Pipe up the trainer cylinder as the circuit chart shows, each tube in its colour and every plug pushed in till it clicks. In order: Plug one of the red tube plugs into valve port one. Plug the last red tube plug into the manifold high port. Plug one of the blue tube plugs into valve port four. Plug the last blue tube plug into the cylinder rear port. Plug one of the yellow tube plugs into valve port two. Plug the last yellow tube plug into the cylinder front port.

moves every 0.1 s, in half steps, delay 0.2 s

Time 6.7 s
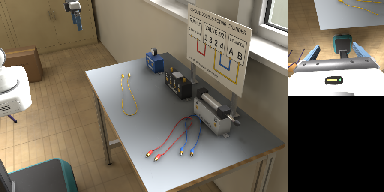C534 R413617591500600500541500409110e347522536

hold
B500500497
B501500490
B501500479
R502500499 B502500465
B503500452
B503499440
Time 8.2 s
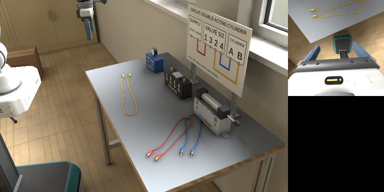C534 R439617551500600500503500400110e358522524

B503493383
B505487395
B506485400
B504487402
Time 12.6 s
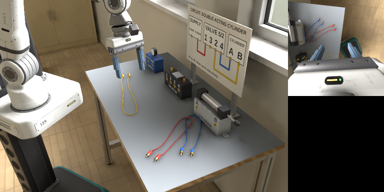C534 R491615451511598482414500450077e400522481

R510494491487534495489
R510494491487534495500
R509494492485534496489
R509494492486532497500
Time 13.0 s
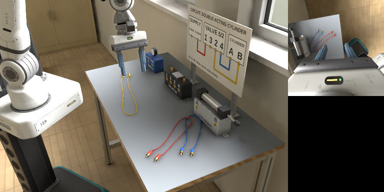C534 R493613449508595468403500476053e403522481

R510494491484532498490
R509492489484534498500
R508494490486534500492
R507494493486532500500
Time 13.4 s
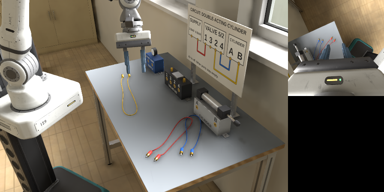C534 R495612447501591458400500497038e408524482

R507494493484532501500
R507494493485534503500
R507494493486534505500
R506494494486534505500
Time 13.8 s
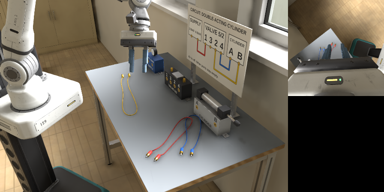C534 R496611446489586450403500522031e416527482

R504492492486532505500
R506494494489530505500
R507494496490526507500
R508494494492520506500
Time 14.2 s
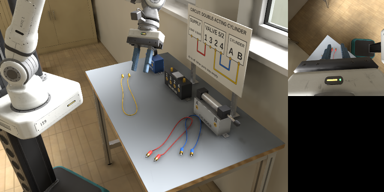C534 R498610444473580447411500545031e426531482

R508494494492516503500
R510494493497510502500
R511494495
R509496496
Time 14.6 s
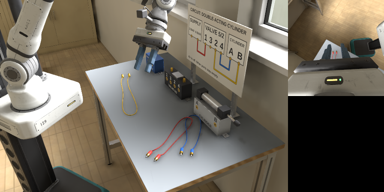C534 R500608443464577447417500556031e432535481

hold
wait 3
R500502500
R500508500e500508500
R500516500e500516500
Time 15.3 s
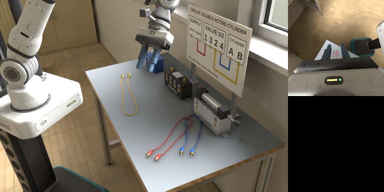C534 R501608442464577447417500556031e433536481

R500524500e498526501
R500532500e498534501
R500540500e500540500
R500546500e500542500
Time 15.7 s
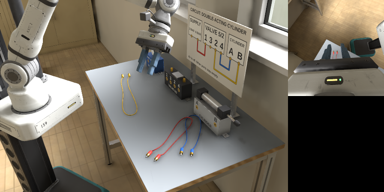C534 R501614442464577447417500556031e433541481

R498552501e503544501
R498548501e500542500
R500540500e500540500
R500538500e500540500
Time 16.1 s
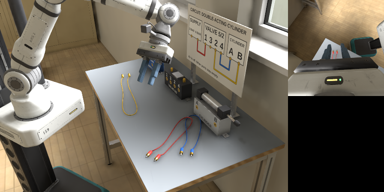C534 R501624443464577447417499556031e434550481

R499540498e500540500
R500540500e500540500
R500540500e500540500
R500540500e500540500
